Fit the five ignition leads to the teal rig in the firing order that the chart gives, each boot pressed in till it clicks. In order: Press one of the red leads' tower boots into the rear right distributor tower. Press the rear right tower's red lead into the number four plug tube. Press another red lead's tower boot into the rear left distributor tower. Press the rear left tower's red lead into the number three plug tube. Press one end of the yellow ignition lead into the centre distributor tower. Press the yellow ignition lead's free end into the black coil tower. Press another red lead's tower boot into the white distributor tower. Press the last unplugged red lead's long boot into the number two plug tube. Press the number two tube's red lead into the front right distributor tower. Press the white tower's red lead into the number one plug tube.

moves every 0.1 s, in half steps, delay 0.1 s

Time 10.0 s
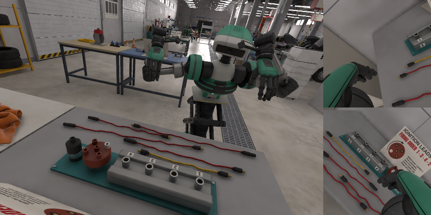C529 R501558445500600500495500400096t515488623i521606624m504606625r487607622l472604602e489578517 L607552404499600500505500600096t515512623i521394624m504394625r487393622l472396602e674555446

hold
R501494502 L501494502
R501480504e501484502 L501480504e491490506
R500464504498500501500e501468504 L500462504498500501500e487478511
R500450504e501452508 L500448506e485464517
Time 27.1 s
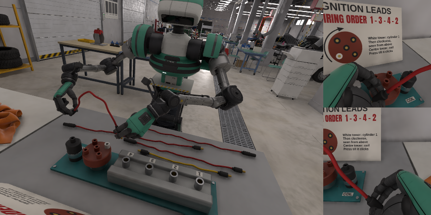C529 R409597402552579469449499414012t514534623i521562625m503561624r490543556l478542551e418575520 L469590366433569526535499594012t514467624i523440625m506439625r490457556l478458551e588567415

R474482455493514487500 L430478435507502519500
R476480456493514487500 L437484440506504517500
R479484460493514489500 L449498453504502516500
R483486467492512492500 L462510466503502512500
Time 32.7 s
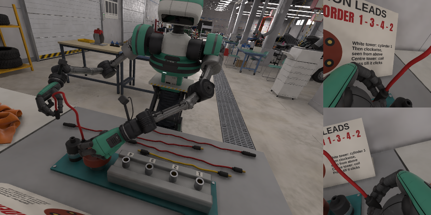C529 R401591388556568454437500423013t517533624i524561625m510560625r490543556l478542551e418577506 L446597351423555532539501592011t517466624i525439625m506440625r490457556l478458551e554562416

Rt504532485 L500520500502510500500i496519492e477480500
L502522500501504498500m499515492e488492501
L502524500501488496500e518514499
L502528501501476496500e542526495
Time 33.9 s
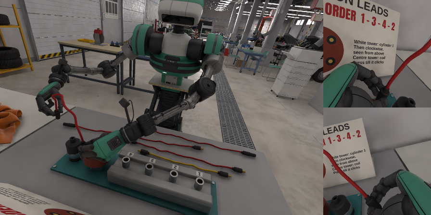C529 R402591388556568454437500423013t517533624i524561625m510560625r490543556l478542551e418577506 L447599351422554530537501593011t521465624i525438625m509440625r490457556l478458551e554560415

Lt498469485i495518493m497514493
L499516502t499479492i496512496m498509496
L499506502t500495499i500503499m500502499
L500498502t501501500i501500500m501499500
L504492499501502498500t501502500i501499500m501498500
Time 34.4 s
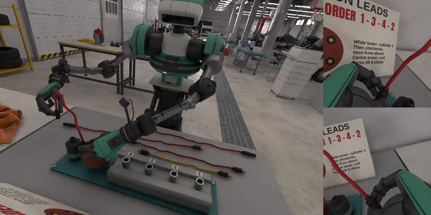C529 R401591388556568454437500423013t517533624i524561625m510560625r490543556l478542551e418577506 L447599351422555531537501593012t520466624i525437626m507440625r490457556l478458551e554561415

L512484497t500502500i500499500m501498500
L523472492t500502500i500498500m501497500
Rt503532485i498486495 L532462490t499504500i500496500m500495500r500501502l500501501
L532448488t497504500i499497499m499496500r500504503l501503503
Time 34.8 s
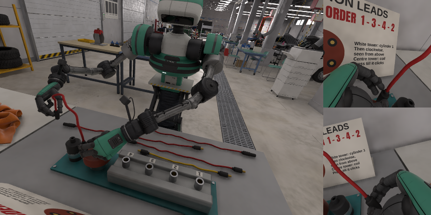C529 R401591387557568454437500423013t517533624i524561625m510560625r490543556l478542551e418577506 L449596350423555532538500592017t520469624i526435626m508437625r490457556l478458551e558560413

L524434490t496503500r500501505l501502505
L517424494500500500500i499500500m499499501r500501503l500501503e533468477
Ri498488495 L512428497t498501500r500499505l500500502
L508444498i499501500l500499503
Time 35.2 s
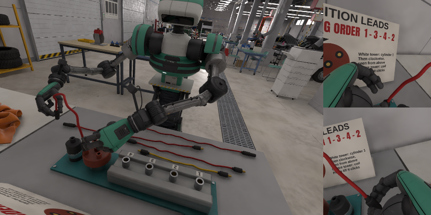C529 R401591387557568454437500423013t517533624i525561625m510560625r490543556l478542551e418577506 L454584348423555531538500593024t517472624i525433625m507433625r490459560l478461555e566556409

L504464499
Rt503533484i497487495m495481489 Lr500500502l501500502
L500494500t499500500l500500501
Rt504534483m495480488 L500500500r500501501l500500501
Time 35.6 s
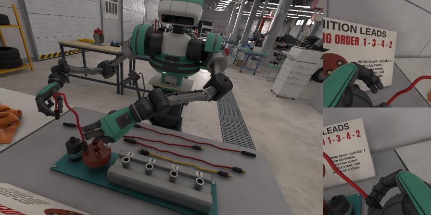C529 R401591387557568454437500423013t517533624i525561624m510560625r490543556l478542551e418577506 L455575348423555532538500593024t516473624i524433625m507433626r490459564l478460558e568552408

Rm494479488 Lr500501501l500500501
Rt504535482i497486495m497481489
Rt505539479i497483493m500484492
Ri497482493m501485493
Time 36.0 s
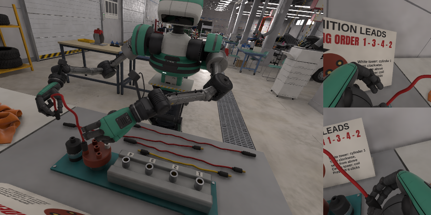C529 R401591387557568454437500423012t517534624i525562625m504558623r490543556l478542551e418577506 L455575348423555532538500592024t515473624i524434625m507433626r490460566l478460559e568552408

Rt504539479i496481492m503488495
Rt503538479m502485492
Rt502537480m501484491
Rt502535481m500483491
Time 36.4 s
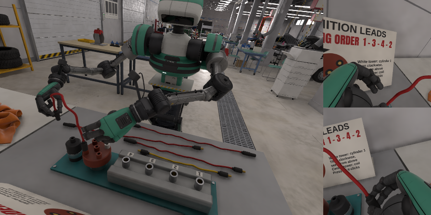C529 R401591387557568454437500423011t518535623i525563625m505559625r490543556l478542551e418577506 L455575348423555532538500592024t515473624i524434625m507433626r490460566l478461559e568552408

Rt501535482m498481490
R502498501 L502498501
R509496504t501534483i497482493 L511494503500500498500
R517494510500502500500 L524490504
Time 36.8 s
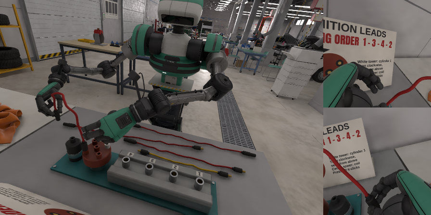C529 R401591387557568454437500423011t518535623i525562625m508560625r490543556l478542551e418577506 L455575348423555532538500592024t515473624i524434625m507433626r490460566l478461559e568552408

R534488520500504500500 L546482509499500494500
R549484529500506500500t500533484i496485495 L567474514496500493500
R566482533500508500500 L587466519496500491500e594482497
R579480534500510500500t500531485i496486495m497482490 L597462523496500491500e599478501
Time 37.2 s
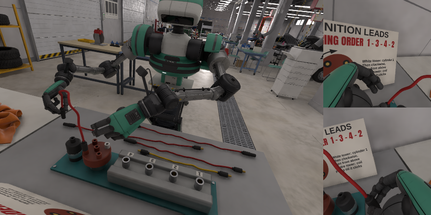C529 R408589391555568452435500424011t517535623i526562625m509560625r490543556l478542551e420578512 L464572349425559531538500593024t515473624i524434625m507433626r490460566l478461559e578551407

R588480531500510498500t500530486m497483491 L601462522495500489500e597476508
R589482525500510498500t500530486i497487495m495482490 L601464522497500488500e593476516
R593486516500510500500t500529487 L603466523497502488500
R595488507500510500500t501528487m497484492 L605470523497502488500
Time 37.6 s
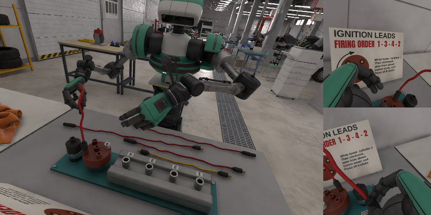C529 R425585397552568448429500430012t516534623i525561625m508560625r490543556l478542551e425582519 L484565354429565528537501593024t515473624i524434625m507433626r490460566l478461559e598547408

R596490496500510500500t502532485i497485494m501486494 L607478522497502488500
R595490486500510500500t503534483i497484494 L607482524497502486500
R593492476500512500500t503536481i497483493m501483492 L609484524497502486500
R589494469500512498500m501483491 L609486524495502489500
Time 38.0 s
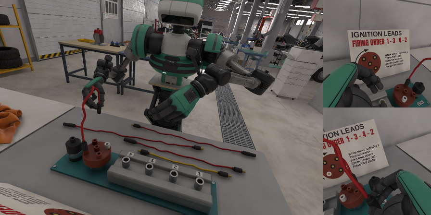C529 R444583396548568444424500435011t515535623i524561625m504560625r490543556l478542551e433588516 L506561358435571526537500593024t515473624i524434625m507433626r490460566l478461559e616543415

R583498462500512498500t503534482 L609488524495502489500
R579500455500512500500 L610486526497502488500
R574502444500512500500t503533483i496484493m498482490 L610486526497502488500
R568506435500514500500t503532484i496485494 L609486524497502488500
